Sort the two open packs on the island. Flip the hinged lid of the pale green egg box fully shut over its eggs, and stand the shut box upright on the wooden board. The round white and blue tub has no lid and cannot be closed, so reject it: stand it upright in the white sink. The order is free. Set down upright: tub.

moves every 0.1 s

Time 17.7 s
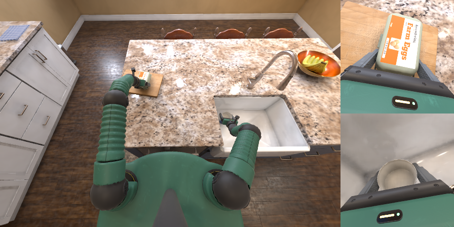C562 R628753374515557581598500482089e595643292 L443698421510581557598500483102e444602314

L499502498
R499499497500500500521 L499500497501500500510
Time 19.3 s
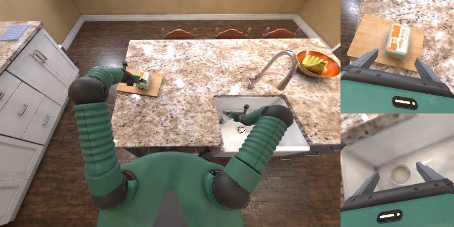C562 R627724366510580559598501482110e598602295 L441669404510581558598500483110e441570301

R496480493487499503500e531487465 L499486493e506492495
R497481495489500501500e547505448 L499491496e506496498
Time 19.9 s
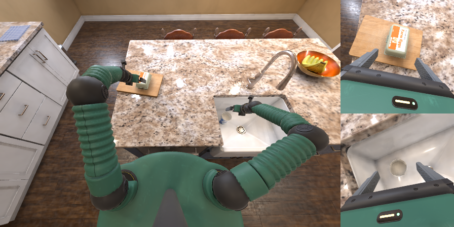C562 R627711363507592539598500482110e613600275 L440667403510581558598500483110e442568299

R496473494487500503500
R496476495489500502500
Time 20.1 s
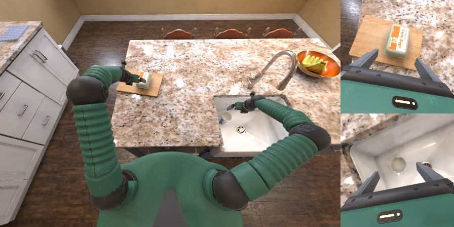C562 R627706361506595531598500482110e613599274 L440667403510581558598500483110e442568299

R497483496492500502500
R498491497
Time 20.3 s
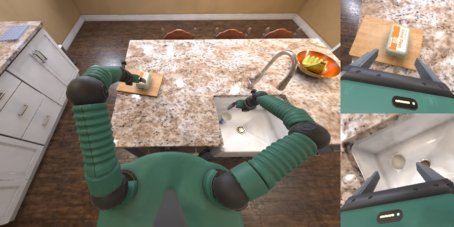C562 R626703361504596526598500482110e613598275 L440667403510581558598500483110e442568299

hold
hold
hold
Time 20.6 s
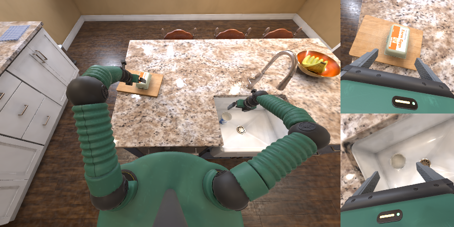C562 R626703361504597526598500482110e612598275 L440667403510581558598500483110e442568299

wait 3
R499499499 L499499499
hold
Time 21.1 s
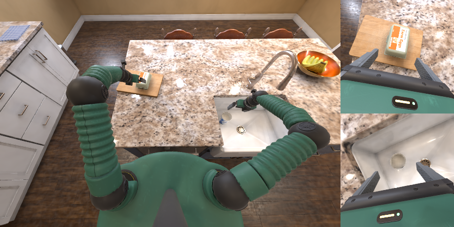C562 R626703361504596526598500482110e612598276 L440667403510581558598500483110e442568299

hold
hold
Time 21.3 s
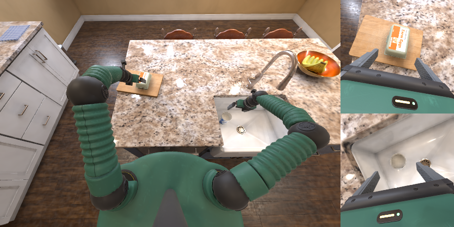C562 R626703361504597526598500482110e612598276 L440667403510581558598500483110e442568299

hold
hold
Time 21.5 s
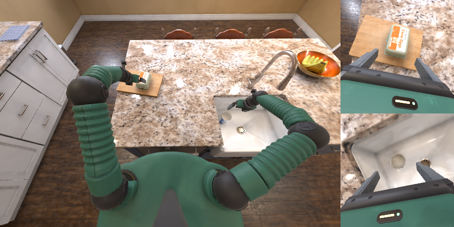C562 R626703361504596526598500482110e612598276 L440667403510581558598500483110e442568299

hold
hold
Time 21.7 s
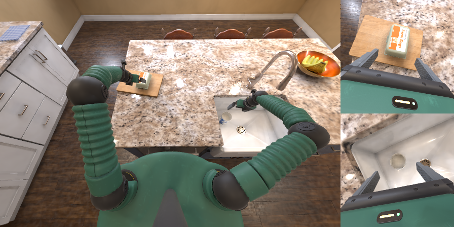C562 R626703361504596526598500482110e612598276 L440667403510581558598500483110e442568299

hold
hold
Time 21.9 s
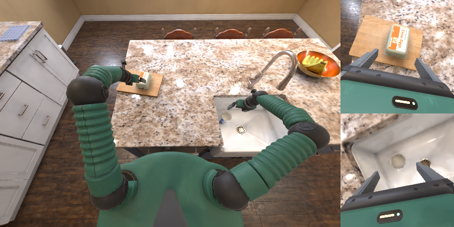C562 R626703361504596526598500482110e612598276 L440667403510581558598500483110e442568299

done
